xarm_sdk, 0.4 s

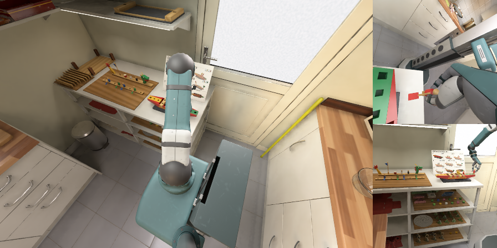R 231 -420 954, 28 9 -96, -70 70 -14, 7, tips 15 31 124, 15 60 126, 7 45 63. Base. Head -65 55. Camera -30 107 1671, 24 -52 -82, -91 -42 0
arm.set_servo_cartesian([230.6, -420.0, 954.1, -171.8, 15.1, -133.0])
arm.set_gripper_position(61)
arm.move_thumb(15.4, 30.7, 124.0)
arm.move_index(15.5, 60.0, 125.7)
arm.move_middle(6.8, 45.2, 62.5)
base.move(0.0, 0.0, 0.0)
head.move(-65.0, 55.1)

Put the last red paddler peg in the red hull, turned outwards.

arm.set_servo_cartesian([250.4, -447.8, 952.2, -172.5, 14.7, -133.1])
arm.set_gripper_position(0)
arm.move_thumb(15.3, 36.6, 122.7)
arm.move_index(16.3, 51.9, 123.3)
arm.move_middle(6.8, 45.2, 62.4)
base.move(0.3, 0.0, 0.0)
